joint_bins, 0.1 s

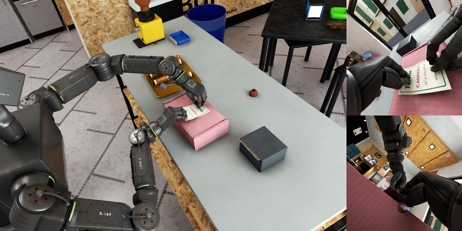R joints 50 17 -72 105 -44 -68 81, 590 46 95, 90 13 -42, 42 6 91, 0, tips 13 31 105, 18 41 105, 3 43 105, -10 39 102, -23 41 92. L joints 92 29 -91 66 111 -45 -26, 667 63 86, 12 -17 -98, -55 81 -21, 0, tips 12 -38 103, 18 -43 106, 4 -41 105, -11 -43 102, -23 -44 91. Torso joints 611. Base. Camera 379 -653 812, 17 69 -70, 92 -36 -13

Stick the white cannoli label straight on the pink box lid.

128 128 128 129 129 128 127 14 128 126 128 128 130 128 128 130 128 128 131 128 128 130 128 128 128 128 128 128 128 128 0 128 128 128 128 128 128 128 128 128 128 128 128 128 128 128 128 128 128 128
